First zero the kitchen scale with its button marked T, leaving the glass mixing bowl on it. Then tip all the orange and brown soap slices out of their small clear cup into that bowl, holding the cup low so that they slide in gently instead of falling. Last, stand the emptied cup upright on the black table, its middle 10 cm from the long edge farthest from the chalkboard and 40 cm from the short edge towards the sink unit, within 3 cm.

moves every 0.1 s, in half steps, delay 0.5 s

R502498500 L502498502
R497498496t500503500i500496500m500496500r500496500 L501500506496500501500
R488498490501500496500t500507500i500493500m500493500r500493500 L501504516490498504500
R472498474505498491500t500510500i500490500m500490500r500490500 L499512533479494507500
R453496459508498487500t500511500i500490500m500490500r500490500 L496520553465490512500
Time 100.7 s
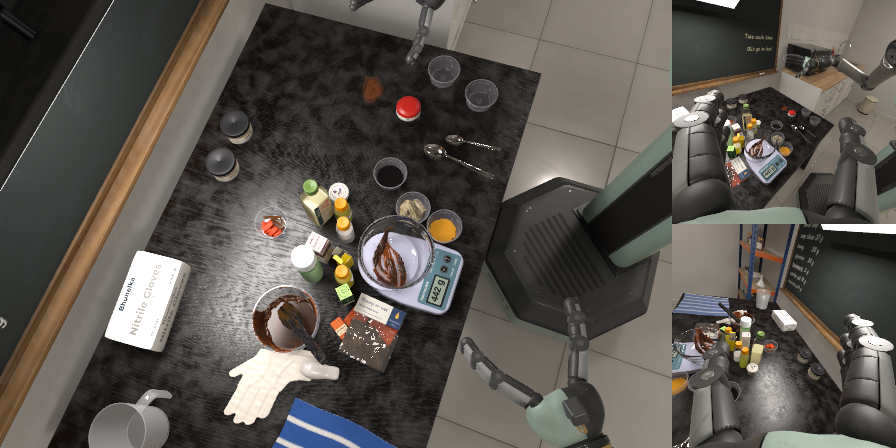C571 R508710417429515432431465564126t500425645i523574647m500574647r477574647e631721478 L548683273465515592593494536126t500576645i523426647m500426647r477426647e649685222

R434498442509496480500t500509500i500490500m500490500r500490500 L494528574450488516500
R420498428512496476500t500507500i500496500m500496500r500496500 L492534590440486520500
R423496433513496478500t500505499i500496499m500496499r500496499e363416520 L491532586445486521500
R439496449509498482500t500497500i500499500m500499500r500499500e392418511 L493526568456488517500
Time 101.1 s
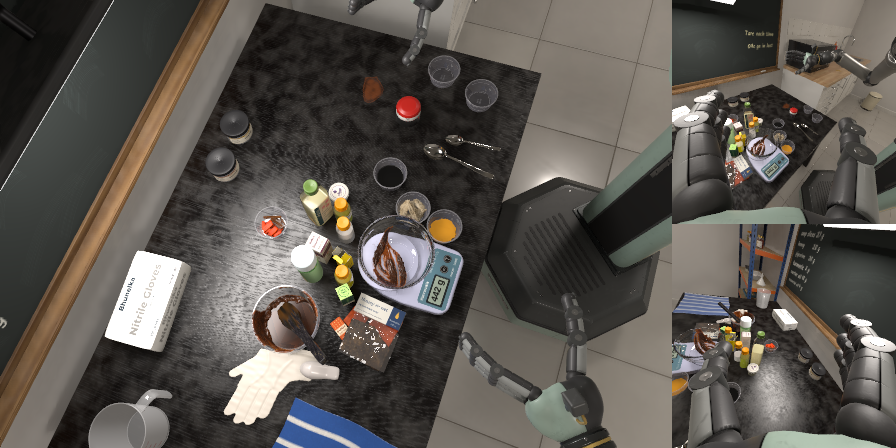C571 R505710414430518431430467563118t500431646i523567647m500567647r477567647e625720479 L547685276463522590592500538126t500576645i523426647m500426647r477426647e650685222

R452496455508498485500t500501501i500497500m500497500r500497500 L497526555461490512500
R457494456508498487500t500499500i500499500m500499500r500499500e417420497 L500524549463490512500
R460494464506500489500t500504499e427432489 L499520543467490511500
R465498471506500489500t500504500i500498500m500498500r500498500e438456480 L496520539471492511500
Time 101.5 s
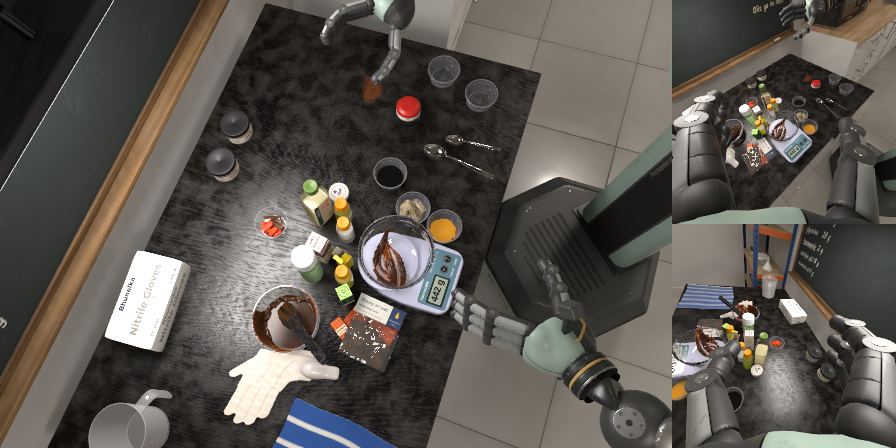C571 R487711399437536431422475558099t500440645i523558647m500558647r477558647e597707484 L544694295448550569586531541126t500576645i523426647m500426647r477426647e649684222

R469498472505498491500t500501499i500501500m500501500r500501500e444494464 L495520535475494508500
R469498471505498491500t500501500i500501500m500501500r500501500e444516452 L497520535475494508500
R469498469504498489500i500501500m500501500r500501500 L497520535475494508500
R461496462506498487500 L496526537471492511500
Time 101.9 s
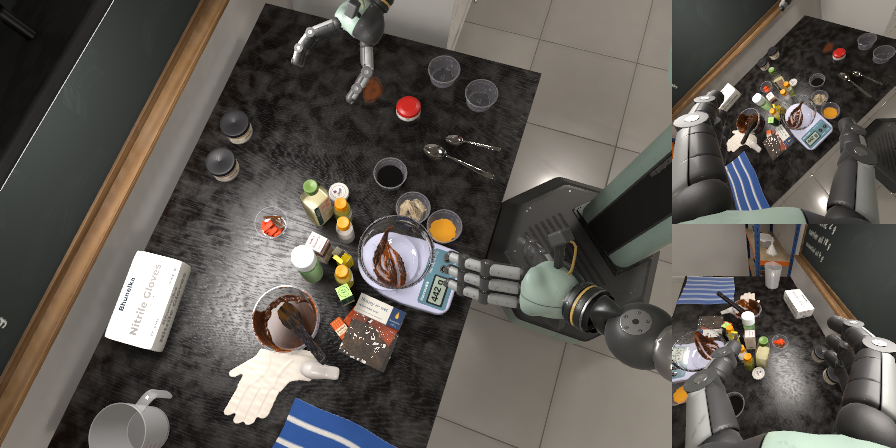C571 R478711391442545433420479556099t500440646i523556647m500556647r477556647e580691484 L543699304440560553580547538126t500576645i523426647m500426647r477426647e640683225

R450498451508498485500 L492534538467492511500e431474535
R443498444510498484500 L490540540465492512500e424454543
R438498441511498482500 L489538532473492510500e436460543
R436498439511496480500 L491538522485496506500e464484526
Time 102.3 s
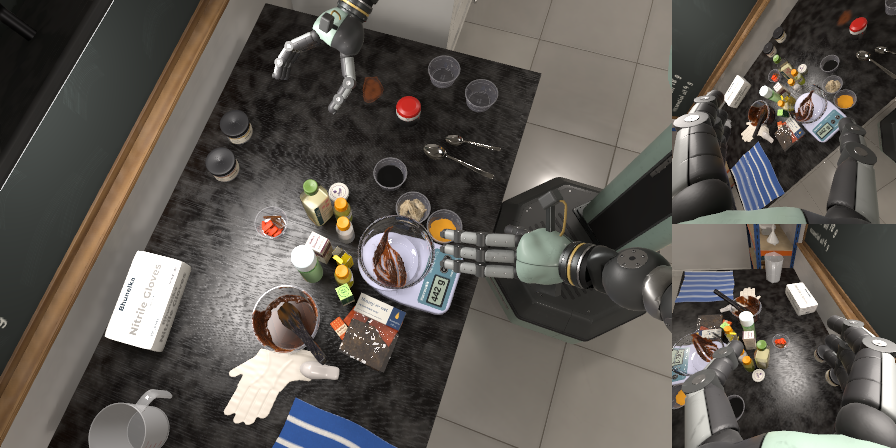C571 R469711384447553434417484554097t500442645i523556647m500556647r477556647e568691475 L541704313433565536574560530126t500576645i523426647m500426647r477426647e630682229

R439498437509496482500e426434380 L493536509
R450498443508498487500e443426396 L498524502
R461500458507500491500e460428413 L502512502
R464504465507500491500e473428405 L502506502500500500500
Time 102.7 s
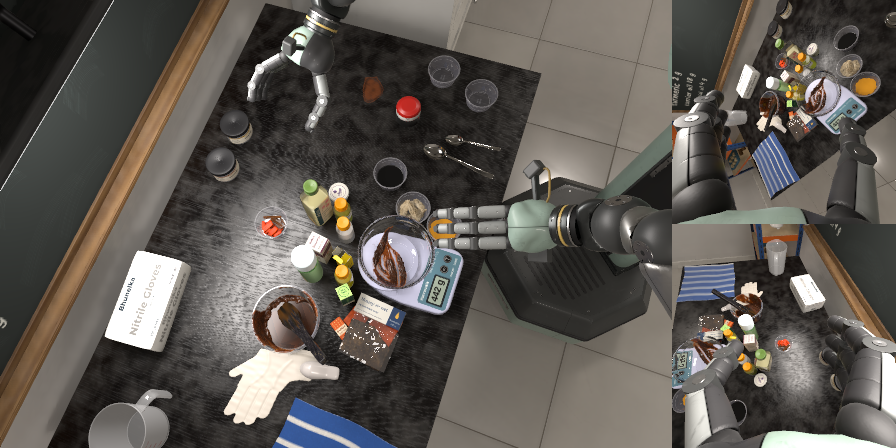C571 R457712374455562436415491551097t500442645i523556647m500556647r477556647e550690454 L538712320427565519568570521126t500576645i523426647m500426647r477426647e615675237

R467506473505500493500e480426398 L501504504
R476504479 L500502500
R485504482
R492512485e501472433 L506502499
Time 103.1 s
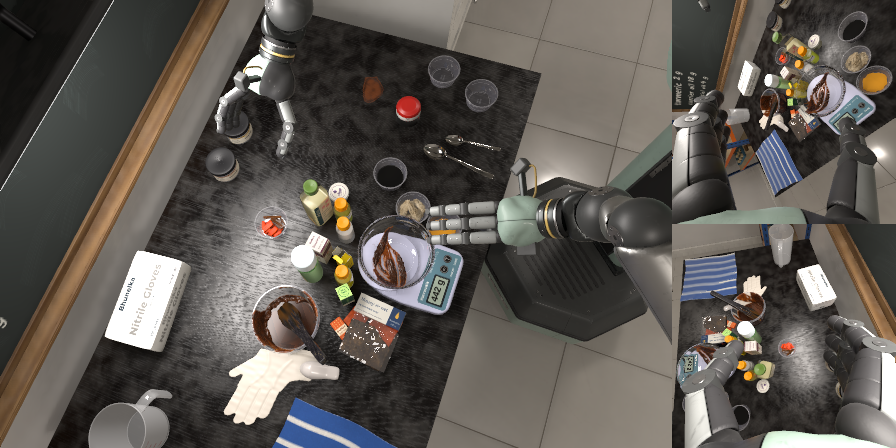C571 R445713361465571439412499548097t500442645i523556647m500556647r477556647e538676432 L537718321426565517567571520126t500576645i523426647m500426647r477426647e614677239

R493510483500502502500e501476431
R492506485e502484437
R496506488
R501508492
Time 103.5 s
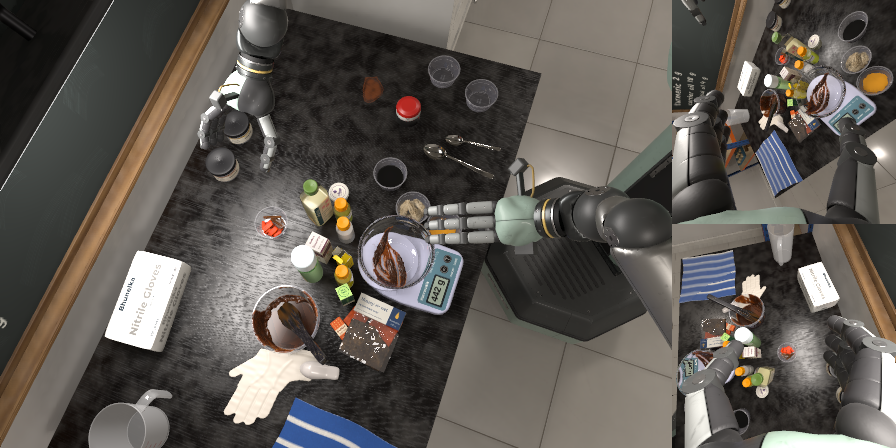C571 R439715356468573440412501548097t500442645i523556647m500556647r477556647e535664415 L536719321426566517568571520126t500576645i523426647m500426647r477426647e614677239

R505508495
hold
hold
hold
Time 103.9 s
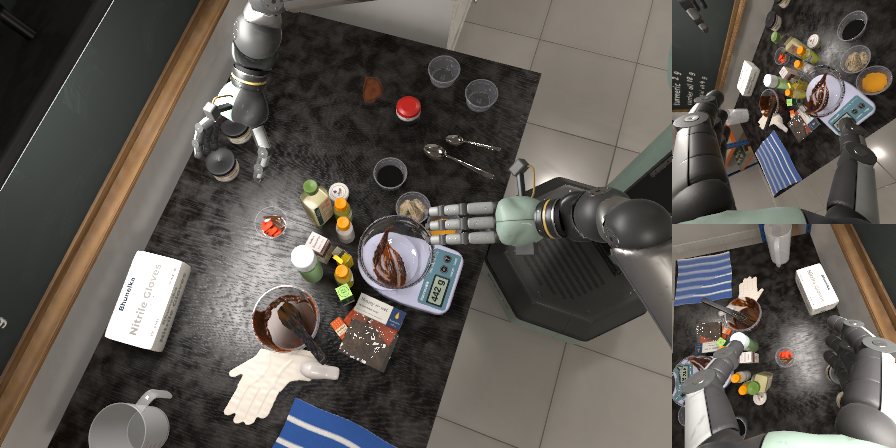C571 R436717353467573440413500548097t500442645i523556647m500556647r477556647e535660404 L536719321426565517567571520126t500576645i523426647m500426647r477426647e614677239

hold
hold
hold
L504496499
L506494501
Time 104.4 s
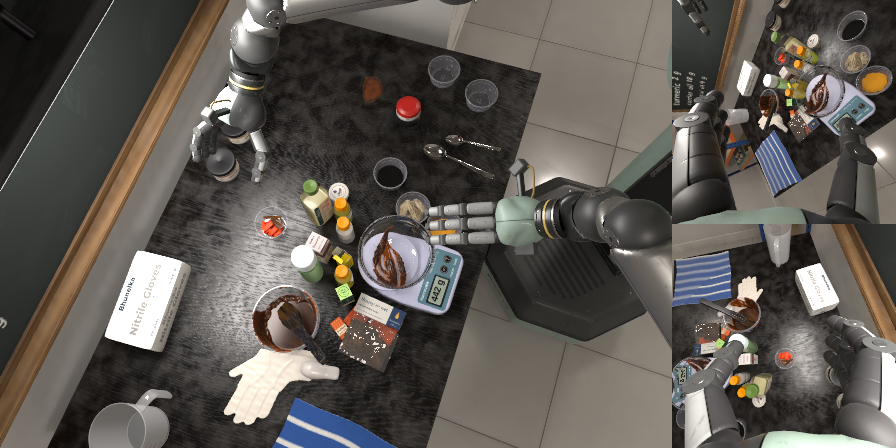C571 R435719352467573440413500549097t500442645i523556647m500556647r477556647e535661403 L536719321426565517568571520126t500576645i523426647m500426647r477426647e614677239

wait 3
L502500500
R508504501e500510498 L502506500e502510500
R508514501e500520498 L504516499e502520500
R510526500e499530496 L504526499e502530500
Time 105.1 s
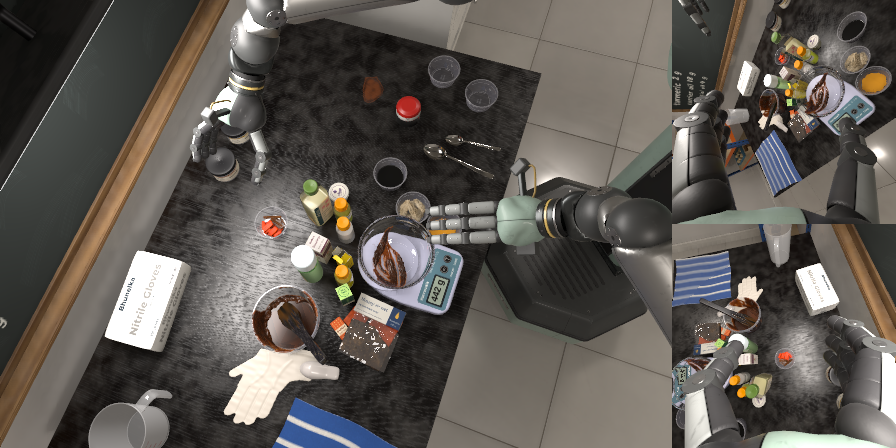C571 R435719352467573440413500549097t500442645i523556647m500556647r477556647e535661403 L537718321426565517567571520126t500576645i523426647m500426647r477426647e614677239

R510534500e499538496 L502534500e502538500
R508542501e500544498 L502542500e502544500
R508548501e500550498 L504548499e504550499
R510546500e500548498 L504546499e504550499
R510540498e499544496 L504540499e502544500
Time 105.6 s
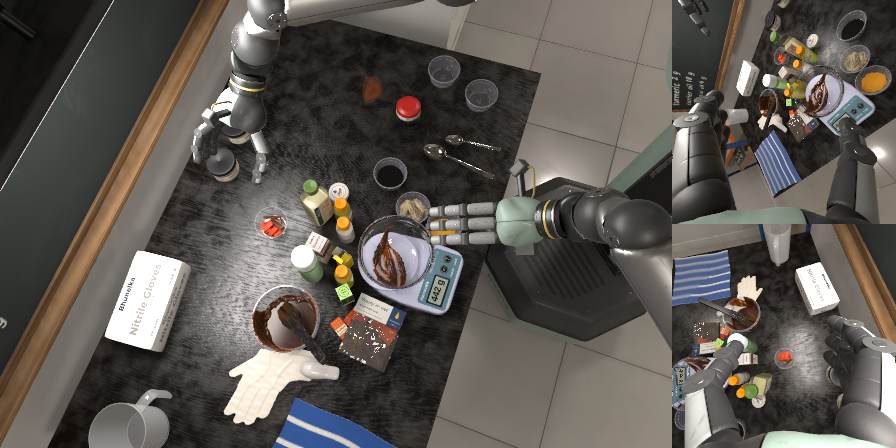C571 R435721353467573440413500549097t500442645i523556647m500556647r477556647e535664403 L537721321426565517568571520126t500576645i523426647m500426647r477426647e614681239

R508536501e500542498 L502536500e500542500
R508538501e500544498 L502540500e500544500
R508536501e500542498 L502538500e500542500
R510538498e499544496 L504538499e500544500
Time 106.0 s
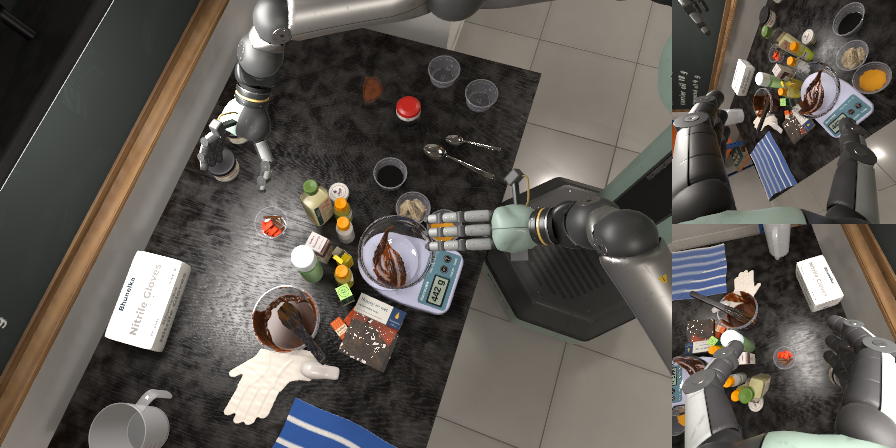C571 R435732353467573440413500549097t500442645i523556647m500556647r477556647e535674403 L537731321426566517568571520126t500576645i523426647m500426647r477426647e614691239

R510538498e500544498 L504538499e500546500
R508542501e500546498 L504542501e500546500
R508542501e500546498 L502542502e500544500
R508540501e500544498 L502540500e502544500
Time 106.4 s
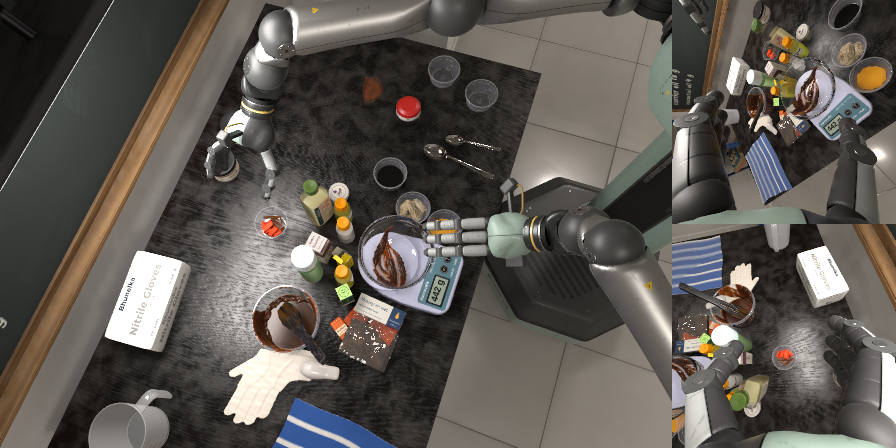C571 R435742353467573440413500549097t500442645i523556647m500556647r477556647e535683403 L536741321426566517568571520126t500576645i523426647m500426647r477426647e614699239

R508536501e500542498 L502536500e502542500
R508534501e500542498 L504536499e500542500
R508538501e499544496 L504540499e500544500
R508542501e499546496 L502542500e502546500
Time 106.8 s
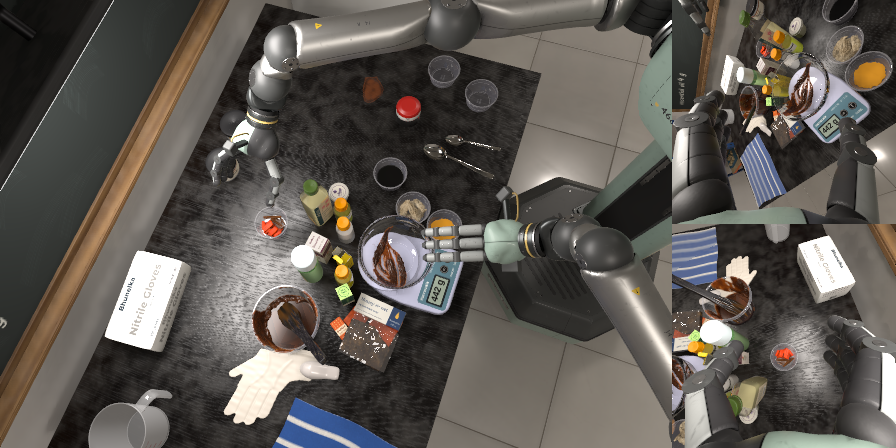C571 R435750353467573440413500549097t500442645i523556647m500556647r477556647e535692403 L537749321426565517568571520126t500576645i523426647m500426647r477426647e614709239

R508540499e500544498 L502540500e502544500
R508536499e500542498 L502536500e500542500
R508538501e500544498 L504538499e500542500
R510536500e500544498 L504536501e500542500
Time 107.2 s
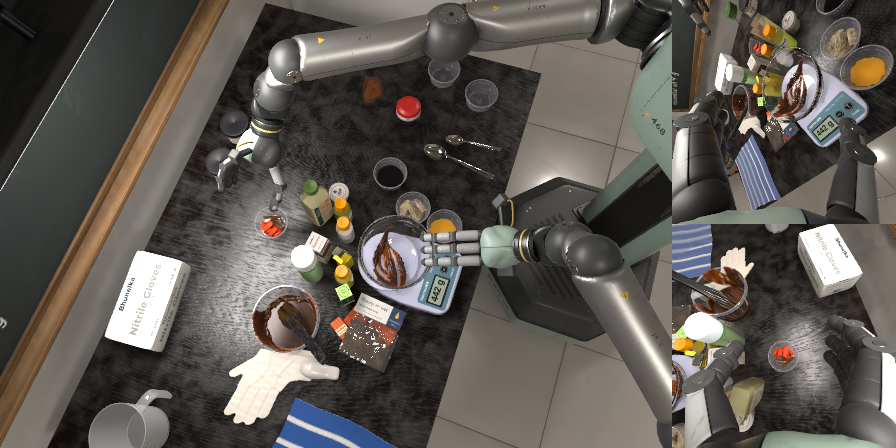C571 R436759353467573440413500549097t500442645i523556647m500556647r477556647e535701403 L537758321426565517568571520126t500576645i523426647m500426647r477426647e614718239

R508528501e500538498 L502530500e498536500
R508518501e500528498 L502520500e498526500
R508506501
hold
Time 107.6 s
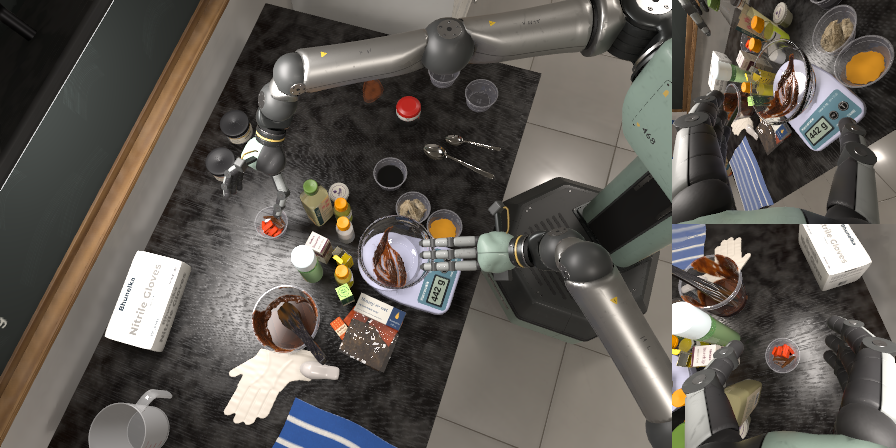C571 R435768352467573440413500549097t500442645i523556647m500556647r477556647e535710403 L537767321426565517567571520126t500576645i523426647m500426647r477426647e614727239

L504500501
hold
hold
R510508496e499510508 L498502500
